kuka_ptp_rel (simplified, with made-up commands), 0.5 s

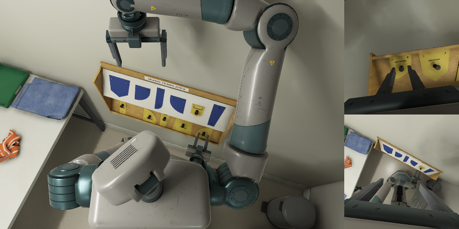R joints 130 11 -85 94 -50 98 -93, 441 36 1500, 0 0 -100, 0 -100 0, 128. L joints 31 -10 -115 73 -30 -79 106, 421 -238 791, 84 -28 -47, 32 95 0, 43. Torso joints 900. Camera -15 -57 2142, 39 0 -92, -1 -100 0

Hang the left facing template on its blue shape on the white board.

L: PTP_REL {A1 0.01, A2 -0.33, A3 0.40, A4 -1.55, A5 -0.04, A6 1.30, A7 0.25}
